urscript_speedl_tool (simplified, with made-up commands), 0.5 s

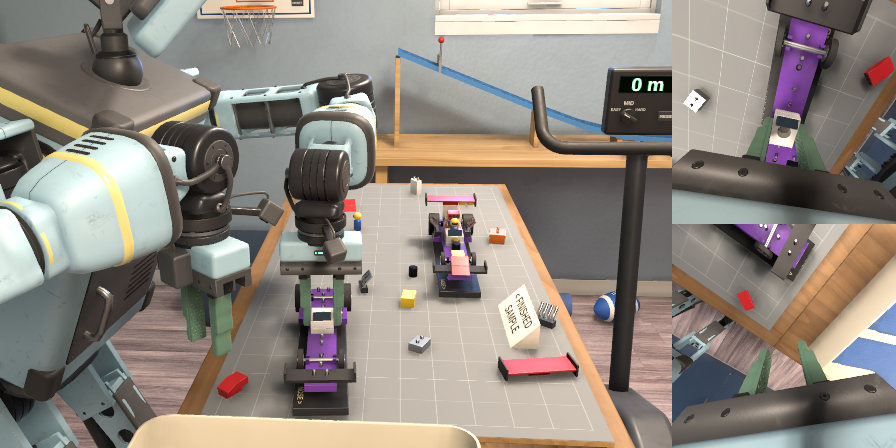R -149 385 701, 0 100 0, 71 0 -70, 38. L -26 461 895, 0 100 0, -100 0 0, 31. Base. Camera 528, 0 34 94, 100 1 0

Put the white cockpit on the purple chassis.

right: speedl(in_tool([0.000, 0.000, 0.000, 0.00, 0.00, 0.00]), a=5)
right: rq_move(168)
left: speedl(in_tool([0.000, 0.000, 0.003, 0.00, 0.00, 0.00]), a=5)
left: rq_move(148)
set_base([0.000, 0.000, 0.000])
